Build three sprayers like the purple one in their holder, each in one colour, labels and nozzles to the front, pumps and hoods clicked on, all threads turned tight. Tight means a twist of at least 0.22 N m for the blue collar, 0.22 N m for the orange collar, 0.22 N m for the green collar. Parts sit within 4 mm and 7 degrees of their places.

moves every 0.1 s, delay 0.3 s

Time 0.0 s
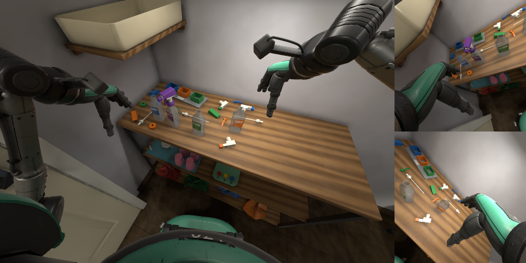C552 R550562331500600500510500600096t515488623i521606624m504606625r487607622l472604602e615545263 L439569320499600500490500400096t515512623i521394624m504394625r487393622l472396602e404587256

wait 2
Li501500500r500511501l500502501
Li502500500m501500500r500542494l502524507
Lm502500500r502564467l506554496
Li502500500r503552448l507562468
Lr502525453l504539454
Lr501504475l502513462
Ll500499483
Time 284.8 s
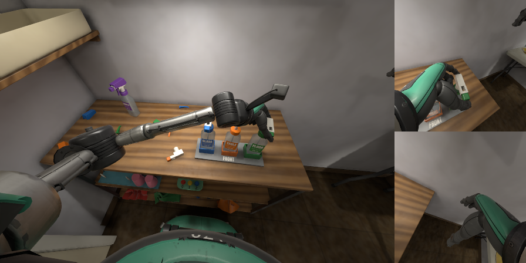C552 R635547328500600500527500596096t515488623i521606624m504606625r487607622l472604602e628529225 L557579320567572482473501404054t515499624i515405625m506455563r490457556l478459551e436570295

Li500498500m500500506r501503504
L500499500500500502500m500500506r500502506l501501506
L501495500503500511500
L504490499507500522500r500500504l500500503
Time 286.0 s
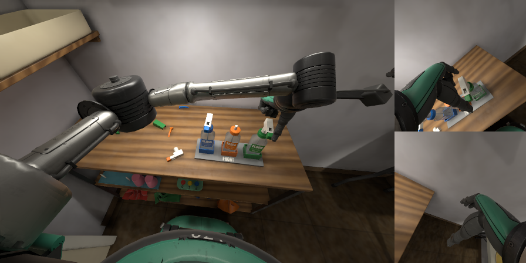C552 R635547328500600500527500596096t515488623i521606624m504606625r487607622l472604602e628529225 L557573317502600500473500404066t515508624i515398625m506456574r490460566l479461560e465538304

L498512493e498494501
L499512497
L499512498
L499515497i501503501
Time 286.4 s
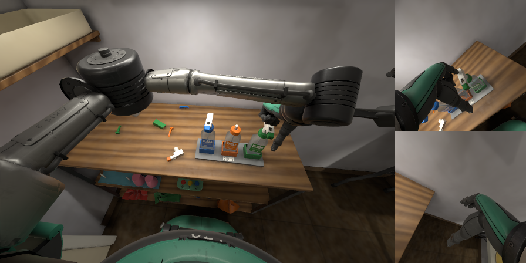C552 R635547328500600500527500596096t515488623i521606624m504606625r487607622l472604602e629529225 L555575311500600501473501404066t515508624i515398625m506456574r490460566l479461560e464530305

L499517497
L499519497i502509503
L499517499i503514505
Li503518507
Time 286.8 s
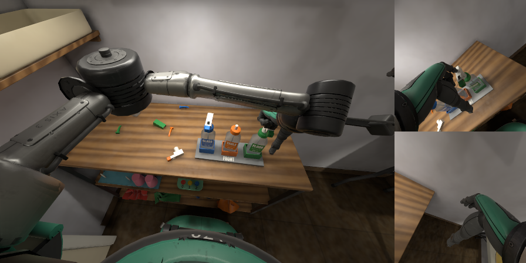C552 R635546328500600500527500596096t515488623i521606624m504606625r487607622l472604602e629529226 L555578310502600504473504404071t515508624i513389621m506456574r490460566l479461560e464531306

Li504521508
Li504523508
Li504524508
Li504524507
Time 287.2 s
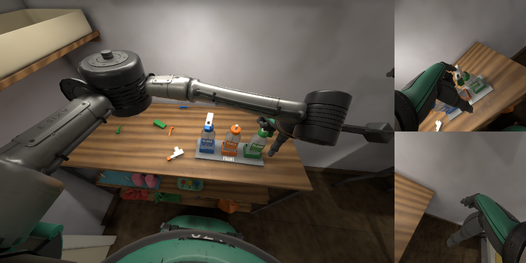C551 R635546328500600500527500596096t515488623i521606624m504606625r487607622l472604602e629529226 L555578310503600507473507404071t515508624i513388621m506456574r490460566l479461560e464532306

L500516500i504525507
L499517499i504526506
Li503527506
L499518498i504526505
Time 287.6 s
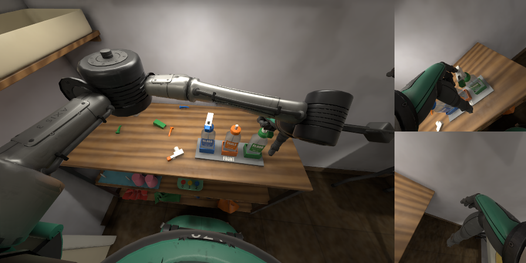C552 R635546328500600500527500596096t515488623i521606624m504606625r487607622l472604602e629529226 L555578311503600507474508404069t515509624i514392623m506456574r490460566l479461560e464532306

Li503525505
hold
Li503524504
L500515497
L500507499491501504500
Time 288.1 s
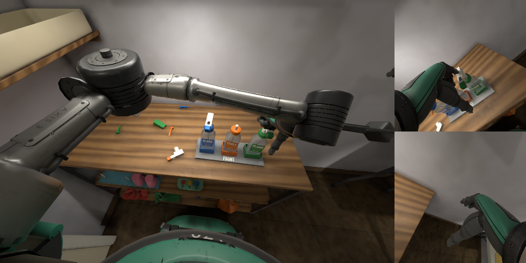C552 R635546328500600500527500596096t515488623i521606624m504606625r487607622l472604602e629529225 L555577311503600508474509404066t515509624i515398625m506456574r490460566l479461560e464531306

L501500500i503521503
L501495500i503515502
L501485500i502506500e502486499
L501472500i501495499e501469498
L499456499496502500500i499483497e496464498
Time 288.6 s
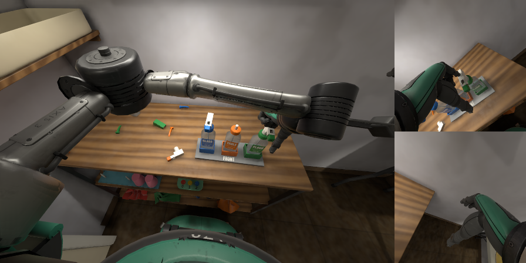C552 R635546328500600500527500596096t515488623i521606624m504606625r487607622l472604602e629529225 L555575311502600505474506404058t515508624i516414628m506456574r490460566l479461560e464530305

L497446497494504498500i498479496e490472499
L491439495489508495500i497482496e481484502
L484437492483513492500i498488497e470494505
L477446493479516490500e465502506
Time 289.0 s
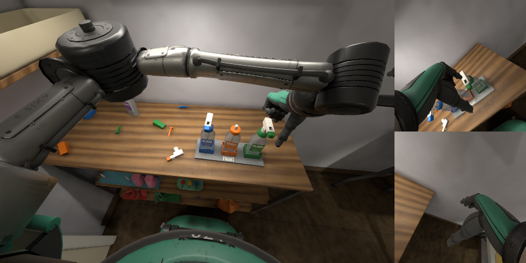C552 R635547328500600500527500596096t515488623i521606624m504606625r487607622l472604602e628529225 L555562310501600500472500404058t515508624i517413628m506456574r490460566l479461560e463518304

L472460497479517490500e464512506
L467475503481516491500
L462488508483514492500
L455501516486512494500
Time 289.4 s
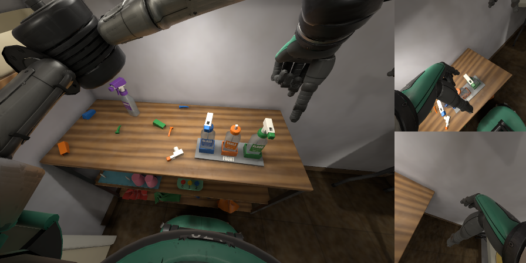C552 R635546328500600500526500596096t515488623i521606624m504606625r487607622l472604602e628529225 L548539306510597476454483413065t515508624i515401626m506456574r490460566l479461560e450518306

L447514523489510496500
L442525526493507499500
L443533526499504502500
L447539522505501505500
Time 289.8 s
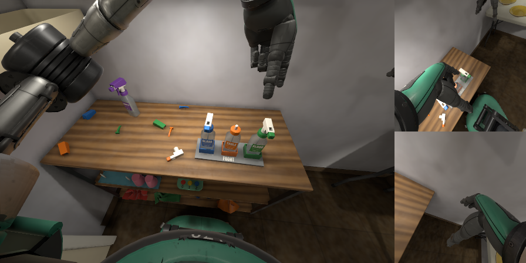C552 R635547328500600500527500596096t515488623i521606624m504606625r487607622l472604602e628529225 L532535310512588454436471429065t515508624i515400626m506456574r490460566l479461560e433530306

L451544518510499507500
L454549514514498510500e459510479
L457552510518498513500
L460555505523499516500
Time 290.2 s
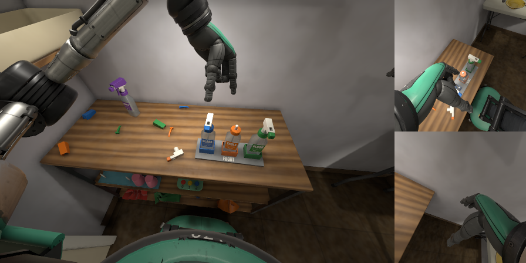C552 R635547328500600500527500596096t515488623i521606624m504606625r487607622l472604602e629529225 L509549320508588454434470431065t515508624i515400626m506456574r490460566l479461560e415539300

L464558500527501518500
L469559496531504520500
L473559493533508521500
L478557490534511522500
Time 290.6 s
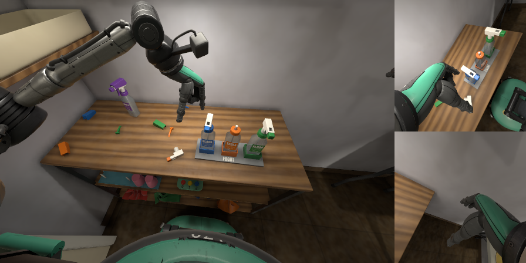C552 R635547328500600500526500596096t515488623i521606624m504606625r487607622l472604602e629529225 L493568324494597475440477424065t515508624i515400626m506456574r490460566l479461560e403542293

L483553489534513521500
L487551489533515521500e501524491
L489552490533518522500e504525492
L491549491530518521500e506525493
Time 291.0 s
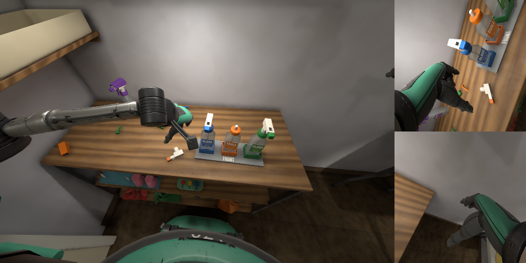C552 R635547328500600500527500596096t515488623i521606624m504606625r487607622l472604602e628529225 L479595324463589527435496424065t515508624i515400626m506456574r490460566l479461560e396551284

L494540492524516517500e507521495
L496532495518513514500
L498529497514510511500
L498525498511508509500
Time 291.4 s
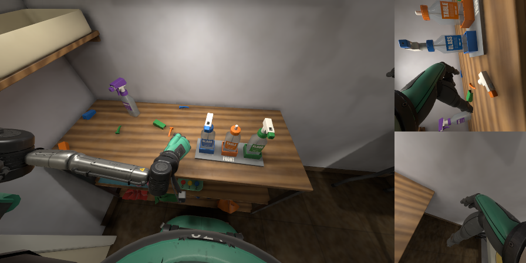C552 R635547328500600500527500596096t515488623i521606624m504606625r487607622l472604602e628529225 L474614321452555568420504441065t515508624i515400626m506456574r490460566l479461560e398560281

L499514499
hold
hold
L500505500500500500500
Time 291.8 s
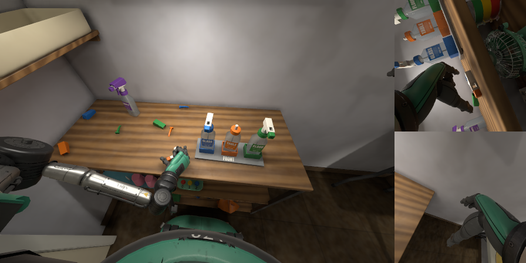C552 R635547328500600500527500596096t515488623i521606624m504606625r487607622l472604602e628529225 L474624320455534583412501452065t515508624i515400626m506456574r490460566l479461560e400565281

L500512500
L500515500
L500513500
L500508500
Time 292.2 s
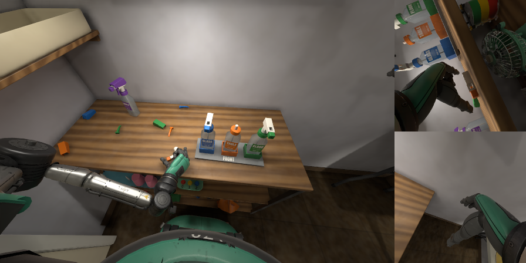C552 R635547328500600500527500596096t515488623i521606624m504606625r487607622l472604602e628529225 L474625320456533583412501453065t515508624i515400626m506456574r490460566l479461560e401566281

hold
hold
Lt500497500i500501500
Lt500495500i500502500
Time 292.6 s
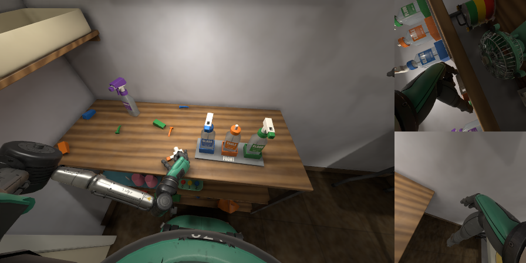C552 R635547328500600500527500596096t515488623i521606624m504606625r487607622l472604602e628529225 L474630320456533583412501453065t515508624i515400626m506456574r490460566l479461560e402568280

Lt500495500
Lt500495500i500499499
Lt500495500i500497498
Lt500495500
